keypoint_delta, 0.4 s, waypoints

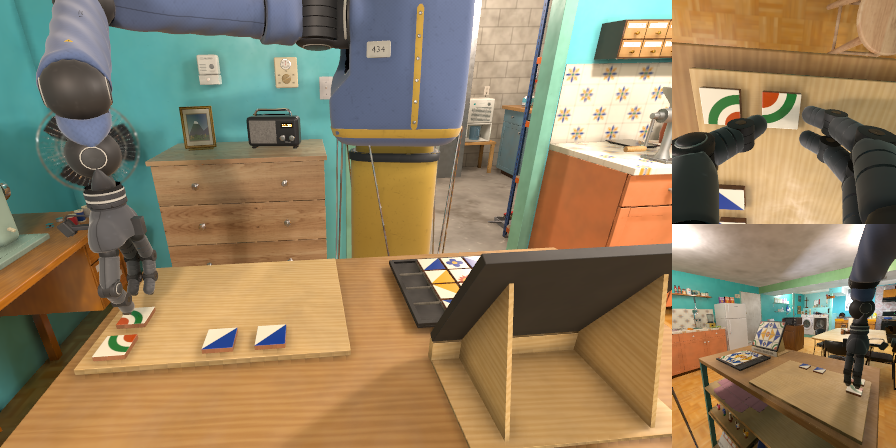R -388 378 575, 1 100 0, -9 0 100, 37, tips 0 -31 177, 15 29 178, -15 29 178. Camera 1296, -1 39 92, 100 2 0

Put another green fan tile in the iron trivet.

R497503499500499495499500504t500500499i500500500m500500500
